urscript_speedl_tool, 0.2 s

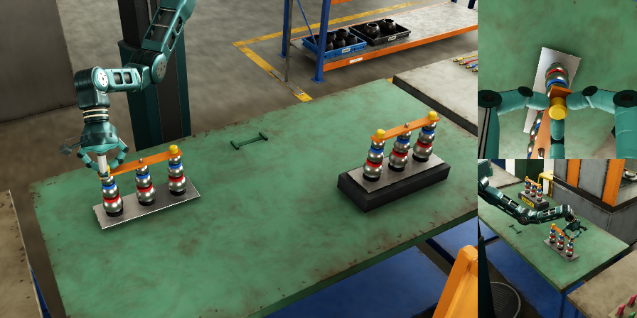R -351 830 1005, -2 100 0, -23 -1 97, 25, tips 0 -20 135, 18 10 135, -18 11 135. Base. Camera 1806, 0 62 79, 100 0 0

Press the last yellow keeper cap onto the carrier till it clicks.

speedl(in_tool([0.000, 0.000, 0.000, 0.00, 0.00, 0.00]), a=5)
rq_move(197)
set_thumb([0.000, 0.000, 0.000])
set_index([0.000, 0.000, 0.000])
set_middle([-0.004, 0.000, 0.002])
set_base([0.000, 0.000, 0.00])
